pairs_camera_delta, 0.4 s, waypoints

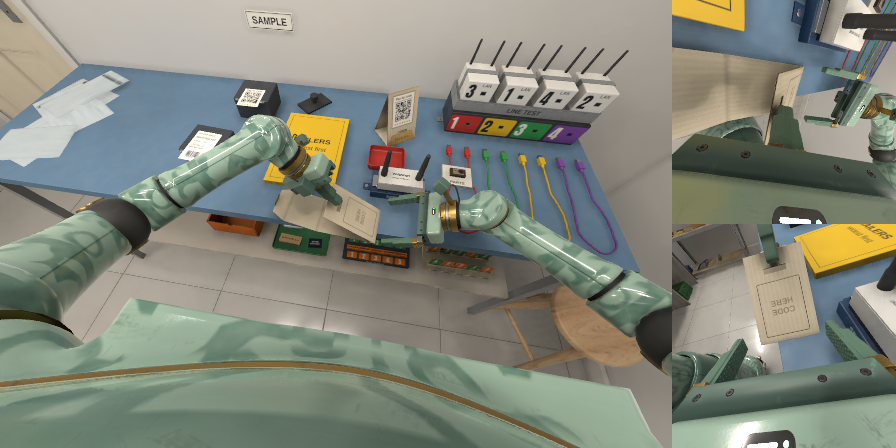R 135 -7 598, -84 7 54, 24 -85 48, 110. L 0 -59 582, 63 50 60, 74 -16 -65, 0. Base. Camera 1365, 0 -49 -87

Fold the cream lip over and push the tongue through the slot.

R: position x=-59 y=+1 z=+37 rotation rx=-0.1 ry=-0.4 rz=+0.2 | L: position x=-1 y=+1 z=+0 grip=+1 | base forward=+0 left=+0 turn_left=+0.0
